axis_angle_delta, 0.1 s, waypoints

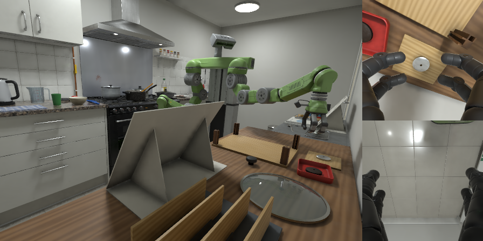R 383 -251 770, 0 0 -100, 0 100 0, 126, tips 18 -74 147, 18 74 147, -18 74 147, -18 -74 147. L 374 712 979, 0 0 -100, -92 -39 0, 47, tips 18 32 131, 18 -31 131, -18 -32 131, -18 31 130. Base. Camera 1390 754 1192, -76 -61 -22, -63 77 4

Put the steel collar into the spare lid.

right position: 0.0 -0.1 0.0; rotation: 1.00 -0.05 0.04 0.1
left position: 0.0 -0.1 0.1; rotation: 0.19 -0.24 -0.95 0.5; gripper: 4.7; thumb: 0.0 0.0 0.0; index: 0.0 0.0 0.0; middle: 0.0 0.1 0.0; ring: 0.0 0.0 0.0
base: -0.1 0.3 0.0
